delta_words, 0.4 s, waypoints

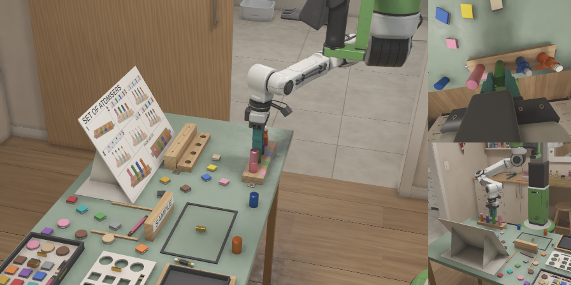R 157 903 1607, 0 100 1, 26 -1 97, 26. Base. Camera 1804, 1 49 87, 100 -2 0

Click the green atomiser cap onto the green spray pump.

R down 4 tipaway 0 close 26 B501500500
